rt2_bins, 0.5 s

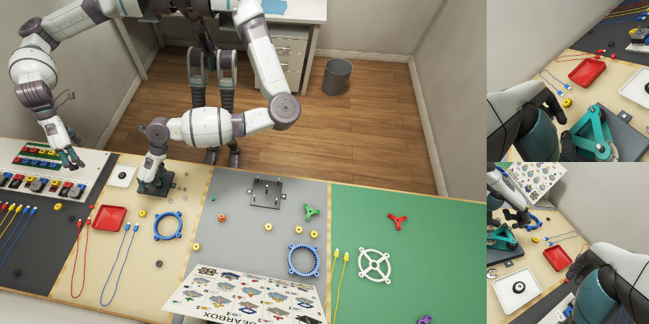R 651 -333 173, 0 -1 -100, 88 47 -1, 84, tips 21 6 153, 30 110 154, 6 110 155. L 677 -32 66, -1 0 -100, -96 27 1, 18, tips 24 -31 133, 26 -85 135, 9 -54 92. Base. Camera 1069 439 984, -51 -13 -85, -18 98 -4

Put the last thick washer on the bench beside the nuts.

0 128 128 128 128 128 128 75 128 128 128 128 128 128 128 128 128 128 128 128 128 128 128 239 128 125 128 129 136 129 128 128 128 128 128 128
